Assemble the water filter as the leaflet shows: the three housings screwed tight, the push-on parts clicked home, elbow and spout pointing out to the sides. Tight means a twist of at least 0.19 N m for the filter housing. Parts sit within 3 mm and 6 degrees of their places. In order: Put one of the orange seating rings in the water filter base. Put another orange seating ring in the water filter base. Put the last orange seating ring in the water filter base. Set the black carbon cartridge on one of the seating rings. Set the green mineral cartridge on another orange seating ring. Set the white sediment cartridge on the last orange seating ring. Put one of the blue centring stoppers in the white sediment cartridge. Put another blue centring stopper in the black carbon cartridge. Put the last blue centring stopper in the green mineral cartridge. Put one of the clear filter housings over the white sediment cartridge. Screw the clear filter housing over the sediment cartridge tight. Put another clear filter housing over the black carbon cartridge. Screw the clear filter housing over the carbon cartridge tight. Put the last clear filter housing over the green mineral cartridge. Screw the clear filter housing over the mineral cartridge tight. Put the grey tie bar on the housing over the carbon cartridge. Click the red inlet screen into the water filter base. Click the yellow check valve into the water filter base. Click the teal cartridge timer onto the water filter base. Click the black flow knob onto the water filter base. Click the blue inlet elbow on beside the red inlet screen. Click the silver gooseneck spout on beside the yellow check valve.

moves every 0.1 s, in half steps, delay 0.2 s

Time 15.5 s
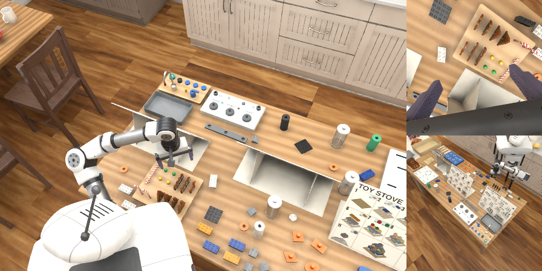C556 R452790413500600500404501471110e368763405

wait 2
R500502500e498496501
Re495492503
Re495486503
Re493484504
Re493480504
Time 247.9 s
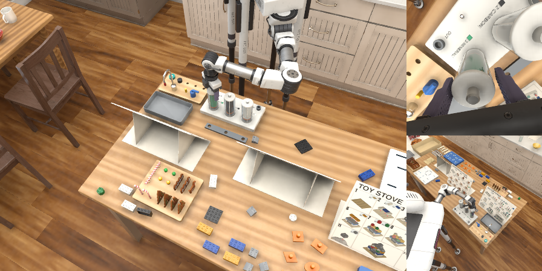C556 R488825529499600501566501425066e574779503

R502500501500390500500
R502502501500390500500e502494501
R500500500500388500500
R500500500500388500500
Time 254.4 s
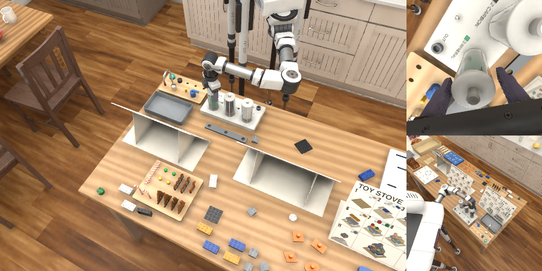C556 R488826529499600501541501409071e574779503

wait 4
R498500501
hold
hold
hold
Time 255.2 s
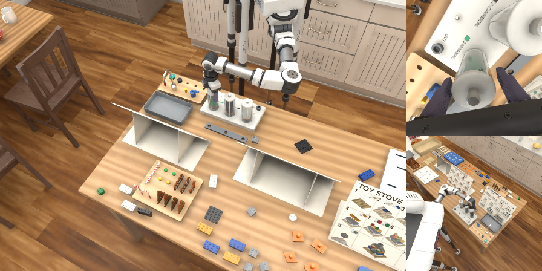C556 R488826529499600501540501408071e574780503

R500478500
R500456500
R500438500e499444504
R501434498500496500480e502430507
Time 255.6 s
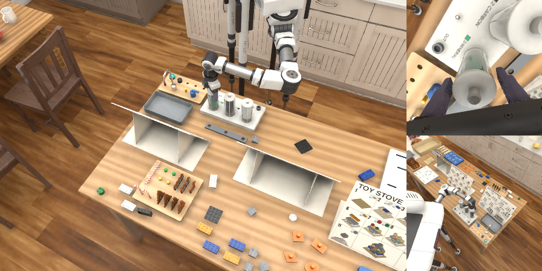C556 R488823529499600501540502408071e574777503

R506436487500474500500e510440507
R511444472500448500500e515460507
R518464453501430498500
R523482438501424498500
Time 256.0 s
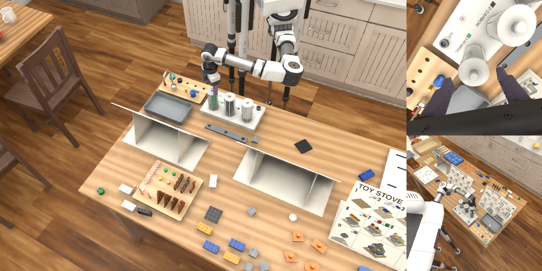C556 R489810528499600501551501414068e576765504

R527500433500424500500
R527512431498424499500
R527522433498424499500
R524530436501424498500
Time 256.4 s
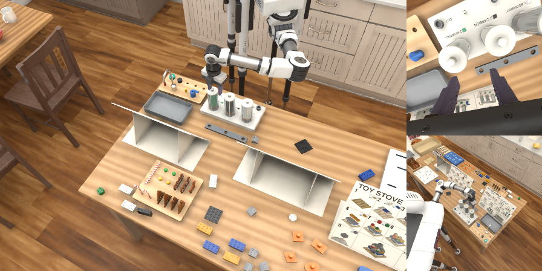C556 R494807515499600500588501452051e584763505

R522536440500424500500
R521544444500424500500
R521550450500422500500
R518556455500424500500
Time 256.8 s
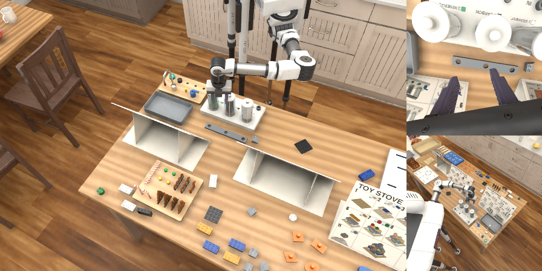C556 R498813504500600500600500498051e588763505

R514562462500424500500
R512566468500424500500
R509568478500424500500
R507570485500428500500
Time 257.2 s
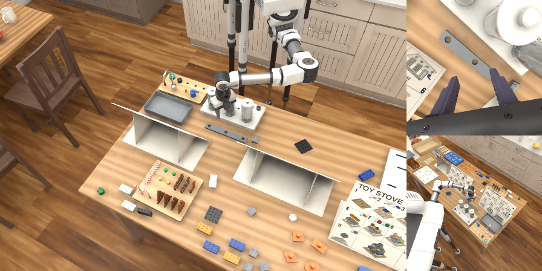C556 R502824494500600500586500551051e591767505

R502562492500446500500
R501552496498466499500e497528497
R500530500
R499510502500496500500
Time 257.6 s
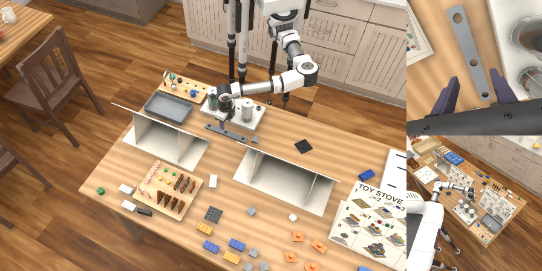C556 R503838491500600501552499585051e592772505

hold
R500500500
R500504500
R500520500
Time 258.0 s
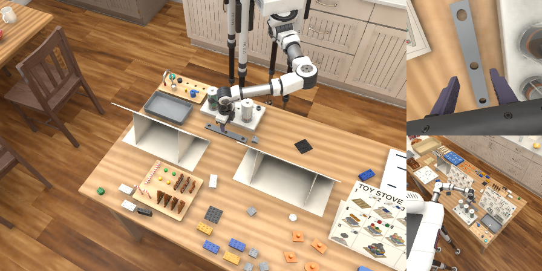C556 R503842491500600501546500589051e592774504

R499538502
R500554500
R500556500
R500546500
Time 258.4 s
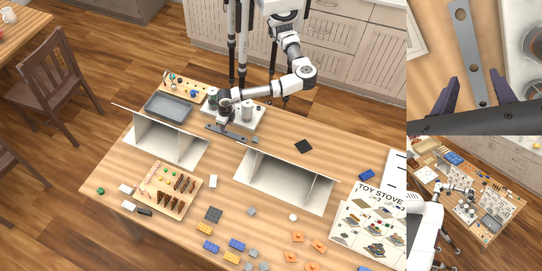C556 R503847491500600501546500589051e591778504

R500532500
R500516500
R500506500
hold
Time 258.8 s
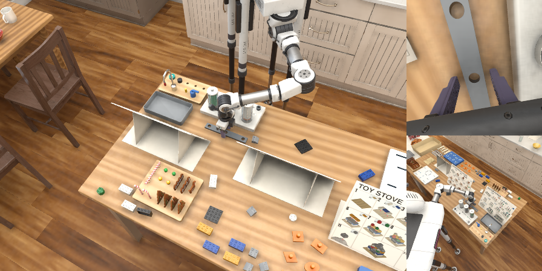C556 R503856491500600501546499589051e591781504

hold
R500500500498500499460
R500500500498500499460
R500500500500500500460
hold
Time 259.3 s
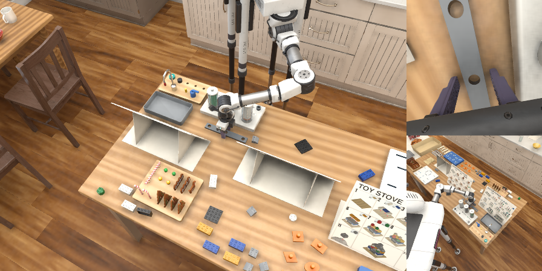C556 R503856491500600500546500589051e591781504

R500500500500500500460
R500500500500500500466
hold
hold
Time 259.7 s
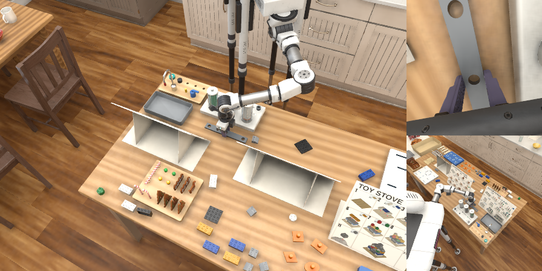C556 R503856491500600500546500589032e591781504

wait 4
R500478500
R500454500
R500426500
R499408502
R499394502
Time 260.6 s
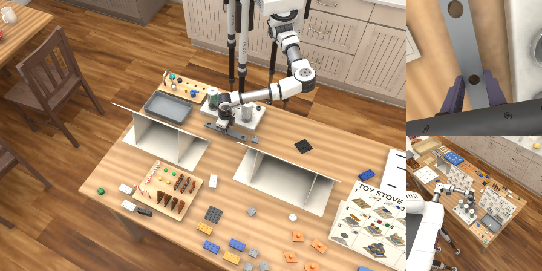C556 R503850491500600500546500589032e591779504

R499390502
R501390504
R503390511
R506394523
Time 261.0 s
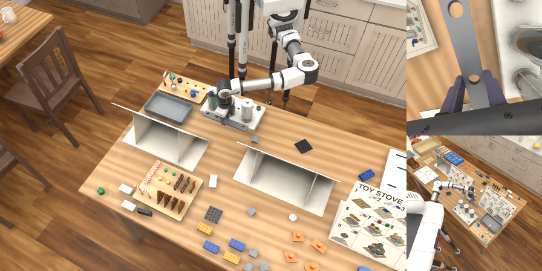C556 R503828491500600500546500589032e592768505

R509400538
R515424561
R519450583
R523484595e525488508
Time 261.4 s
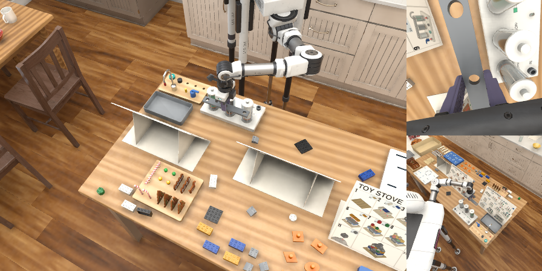C556 R504807497500600500546500589032e593757508

R522508592
R516530565
R508540534
R502530513
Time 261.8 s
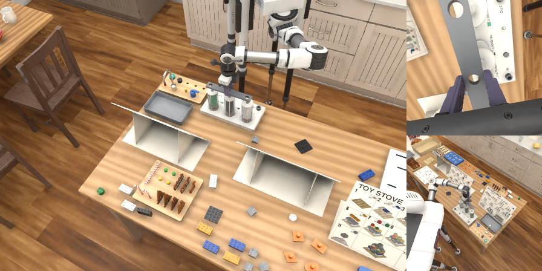C556 R509804515500600499546501589032e598753510

R501512504
hold
hold
R501510498
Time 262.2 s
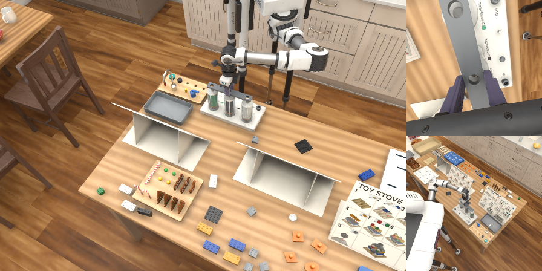C556 R509809518500600500546500589032e599755509

R501520498
R501526498
R501528498
R500526500
